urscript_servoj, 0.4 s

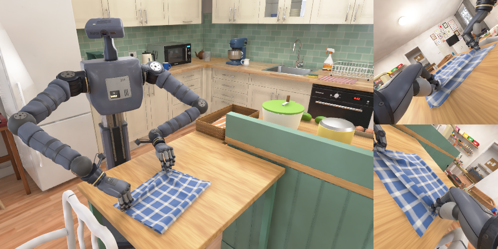R joints 72 45 -96 78 109 -25 -33, 625 -170 27, 9 18 -98, 65 73 19, 0, tips 15 52 122, 25 46 124, 2 52 127, -12 47 122, -27 49 109. L joints 51 37 -105 116 -39 -78 107, 493 62 31, 65 -14 -75, -74 10 -66, 0, tips 9 -51 121, 20 -41 122, 4 -56 128, -13 -47 121, -28 -49 109. Torso joints 749. Base. Camera 1395 -362 679, -78 48 -40, 53 85 -2
servoj([1.2518, 0.7844, -1.6689, 1.3700, 1.8937, -0.4328, -0.5696]) # right
rq_move(255) # right
set_thumb([0.015, 0.052, 0.122]) # right
set_index([0.025, 0.046, 0.124]) # right
set_middle([0.002, 0.052, 0.127]) # right
set_ring([-0.012, 0.047, 0.122]) # right
set_little([-0.027, 0.049, 0.109]) # right
servoj([0.8853, 0.6380, -1.8279, 2.0168, -0.6731, -1.3627, 1.8714]) # left
rq_move(255) # left
set_thumb([0.009, -0.051, 0.121]) # left
set_index([0.020, -0.041, 0.122]) # left
set_middle([0.004, -0.056, 0.128]) # left
set_ring([-0.013, -0.047, 0.121]) # left
set_little([-0.028, -0.049, 0.109]) # left
set_torso([0.749])
set_base([0.000, 0.000, 0.0000])

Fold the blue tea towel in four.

servoj([1.2770, 0.7688, -1.6989, 1.3567, 1.8641, -0.4587, -0.5253]) # right
set_thumb([0.018, 0.073, 0.112]) # right
set_index([0.019, 0.035, 0.119]) # right
set_middle([0.005, 0.042, 0.121]) # right
set_ring([-0.012, 0.048, 0.122]) # right
set_little([-0.028, 0.050, 0.109]) # right
servoj([0.8839, 0.6443, -1.8341, 2.0122, -0.6943, -1.3420, 1.8856]) # left
set_thumb([0.018, -0.072, 0.111]) # left
set_index([0.019, -0.033, 0.117]) # left
set_middle([0.005, -0.042, 0.121]) # left
set_ring([-0.013, -0.047, 0.122]) # left
set_little([-0.028, -0.050, 0.109]) # left
set_base([0.000, 0.000, 0.0001])
